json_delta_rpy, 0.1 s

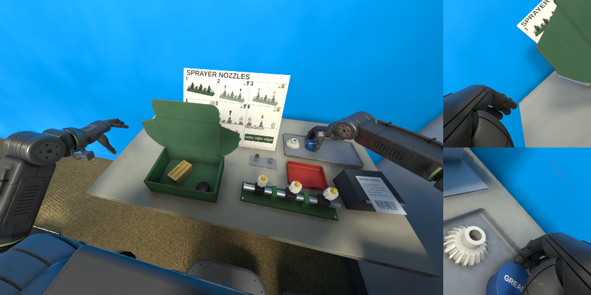R 657 -266 28, 0 0 -100, 99 17 0, 61, tips 13 2 105, 18 75 105, 3 76 105, -11 77 102, -23 78 91. L 418 453 127, 42 0 -91, -91 0 -42, 81, tips 13 10 103, 18 -89 104, 3 -89 105, -11 -90 102, -24 -88 86. Base. Camera 131 18 486, 66 15 -73, 22 -98 0

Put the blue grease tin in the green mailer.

{"right": {"grip": 0.54, "thumb": {"thumb_x": 0.1, "thumb_y": 4.2, "thumb_z": 0.0}, "index": {"index_x": 0.0, "index_y": -2.4, "index_z": -0.1}, "middle": {"middle_x": 0.0, "middle_y": -2.5, "middle_z": 0.0}, "ring": {"ring_x": 0.0, "ring_y": -3.3, "ring_z": 0.0}, "little": {"little_x": -0.8, "little_y": -2.7, "little_z": -0.5}}}
